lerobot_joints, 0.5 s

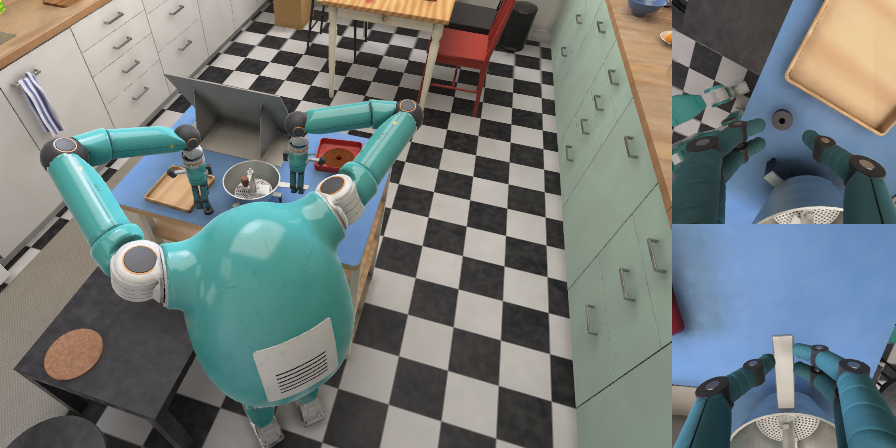R joints 91 90 -67 138 100 -83 -75, 330 -251 87, 1 1 -100, -81 58 0, 17, tips 0 -18 145, 12 17 145, -12 17 146. L joints 120 44 -97 103 -74 70 59, 431 28 64, -1 -1 -100, 94 -34 -1, 40, tips 0 29 145, 12 -28 146, -12 -28 146. Torso joints 453. Base. Camera -565 132 1031, 56 -33 -76, -47 -88 3
{"right_j1.pos": 90.7, "right_j2.pos": 90.3, "right_j3.pos": -66.7, "right_j4.pos": 138.3, "right_j5.pos": 100.0, "right_j6.pos": -83.4, "right_j7.pos": -75.1, "right_grip.pos": 14, "right_thumb_x.pos": 0.0, "right_thumb_y.pos": -17.6, "right_thumb_z.pos": 144.7, "right_index_x.pos": 11.5, "right_index_y.pos": 16.7, "right_index_z.pos": 145.4, "right_middle_x.pos": -11.5, "right_middle_y.pos": 16.7, "right_middle_z.pos": 146.1, "left_j1.pos": 119.7, "left_j2.pos": 43.8, "left_j3.pos": -96.6, "left_j4.pos": 103.5, "left_j5.pos": -73.5, "left_j6.pos": 70.4, "left_j7.pos": 59.3, "left_grip.pos": 31, "left_thumb_x.pos": 0.0, "left_thumb_y.pos": 28.8, "left_thumb_z.pos": 145.1, "left_index_x.pos": 11.5, "left_index_y.pos": -27.9, "left_index_z.pos": 146.4, "left_middle_x.pos": -11.5, "left_middle_y.pos": -27.8, "left_middle_z.pos": 146.4, "t1.pos": 453.2, "forward.pos": 0.0, "left.pos": 0.0, "turn_left.pos": 0.0}

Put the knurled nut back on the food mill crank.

{"right_j1.pos": 90.7, "right_j2.pos": 90.3, "right_j3.pos": -66.6, "right_j4.pos": 138.3, "right_j5.pos": 100.0, "right_j6.pos": -83.4, "right_j7.pos": -75.0, "right_grip.pos": 2, "right_thumb_x.pos": 0.0, "right_thumb_y.pos": -6.0, "right_thumb_z.pos": 140.4, "right_index_x.pos": 11.5, "right_index_y.pos": 7.8, "right_index_z.pos": 142.4, "right_middle_x.pos": -11.5, "right_middle_y.pos": 8.1, "right_middle_z.pos": 142.7, "left_j1.pos": 116.4, "left_j2.pos": 42.3, "left_j3.pos": -98.5, "left_j4.pos": 103.5, "left_j5.pos": -77.4, "left_j6.pos": 67.4, "left_j7.pos": 60.6, "left_grip.pos": 30, "left_thumb_x.pos": 0.0, "left_thumb_y.pos": 28.2, "left_thumb_z.pos": 145.7, "left_index_x.pos": 11.5, "left_index_y.pos": -26.3, "left_index_z.pos": 146.8, "left_middle_x.pos": -11.5, "left_middle_y.pos": -26.6, "left_middle_z.pos": 146.3, "t1.pos": 453.2, "forward.pos": -0.1, "left.pos": 0.0, "turn_left.pos": 0.0}
